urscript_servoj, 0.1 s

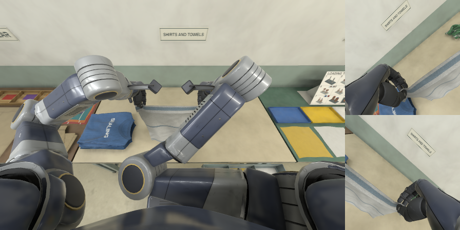R joints -72 76 57 126 -67 -100 -43, 409 -116 1299, 0 0 -100, 100 6 0, 0, tips 17 40 123, 21 57 126, 4 54 125, -13 50 122, -28 52 109. L joints 38 80 -60 126 60 -111 67, 409 124 1300, 0 0 -100, -100 5 0, 0, tips 12 -41 122, 21 -55 125, 4 -56 125, -12 -51 122, -28 -53 109. Torso joints 800. Base. Head 0 54. Camera 108 1 1651, 58 0 -82, 0 -100 0
servoj([-1.2521, 1.3299, 0.9946, 2.1939, -1.1771, -1.7426, -0.7586]) # right
rq_move(254) # right
set_thumb([0.017, 0.040, 0.123]) # right
set_index([0.021, 0.057, 0.126]) # right
set_middle([0.004, 0.054, 0.125]) # right
set_ring([-0.013, 0.050, 0.122]) # right
set_little([-0.028, 0.052, 0.109]) # right
servoj([0.6630, 1.4007, -1.0420, 2.1935, 1.0469, -1.9346, 1.1693]) # left
rq_move(255) # left
set_thumb([0.012, -0.041, 0.122]) # left
set_index([0.021, -0.055, 0.125]) # left
set_middle([0.004, -0.056, 0.125]) # left
set_ring([-0.012, -0.051, 0.122]) # left
set_little([-0.028, -0.053, 0.109]) # left
set_torso([0.800])
set_base([0.000, 0.000, 0.0000])
set_head([-0.0002, 0.9500])

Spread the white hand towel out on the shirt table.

servoj([-1.3661, 1.3312, 1.0339, 2.3083, -1.2224, -1.7076, -0.7958]) # right
rq_move(255) # right
set_thumb([0.017, 0.055, 0.117]) # right
set_index([0.020, 0.046, 0.122]) # right
set_middle([0.004, 0.049, 0.123]) # right
servoj([0.6994, 1.4628, -1.1090, 2.3092, 1.1180, -1.9060, 1.3239]) # left
set_thumb([0.017, -0.054, 0.118]) # left
set_index([0.021, -0.046, 0.121]) # left
set_middle([0.004, -0.053, 0.123]) # left
set_ring([-0.012, -0.052, 0.122]) # left
set_base([0.000, 0.000, 0.0004])
set_head([0.0017, 0.9501])
